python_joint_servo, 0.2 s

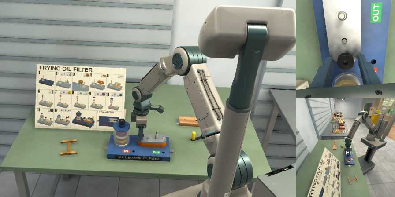R joints 2 47 12 96 -14 39 -49, 599 61 85, -1 0 -100, -92 40 0, 43. Torso joints 599. Base. Camera -513 563 1060, 76 -36 -54, -41 -91 4
arm.servo_j([0.030, 0.822, 0.203, 1.680, -0.246, 0.672, -0.860])
arm.gripper.move(0.043)
torso.move(0.599)
base.move(0.000, 0.000, 0.000)

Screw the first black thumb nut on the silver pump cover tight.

arm.servo_j([0.030, 0.823, 0.203, 1.680, -0.246, 0.672, -0.859])
